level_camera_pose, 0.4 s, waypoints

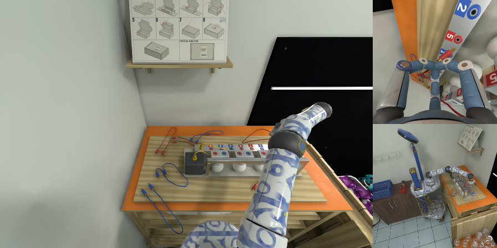R 482 585 597, -31 89 34, -29 25 -93, 0, tips 0 -6 135, 5 4 134, -7 5 135. Base. Head 0 40. Camera 1605, 0 64 76, 100 0 0
R620646399469589534471525407000t500500500i500500500m500500500 B500500500 E500500

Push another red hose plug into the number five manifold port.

R621652399469589533471525407000t500507494i493495494m508494493 E500502
